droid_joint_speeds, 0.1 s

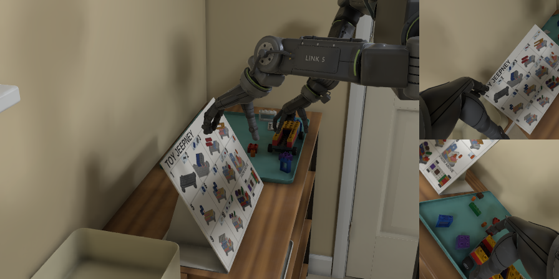R joints 58 86 -119 131 -11 -46 100, 308 -317 876, 0 0 -100, 100 0 0, 79, tips 13 -6 104, 19 83 106, 5 88 105, -8 33 55, -18 32 50. L joints 119 73 -121 121 78 -49 28, 483 258 1119, 0 0 -100, -91 42 0, 81, tips 13 10 103, 18 -89 104, 3 -90 105, -11 -90 102, -24 -88 86. Torso joints 830. Base. Camera 465 1296 1570, 6 -91 -41, -100 -6 -1

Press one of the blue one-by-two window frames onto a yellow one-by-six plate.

[0.08, 0.05, 0.06, 0.11, 0.20, 0.19, -0.48, 0.29, -0.004, 0.033, 0.001, 0.005, -0.020, 0.002, 0.000, -0.035, 0.000, 0.000, 0.000, 0.000, 0.000, 0.000, 0.000, 0.00, 0.00, 0.00, 0.00, 0.00, 0.00, 0.00, 0.00, 0.000, 0.000, 0.000, 0.000, 0.000, 0.000, 0.000, 0.000, 0.000, 0.000, 0.000, 0.000, 0.000, 0.000, 0.000, 0.000, 0.000, 0.000, 0.00]
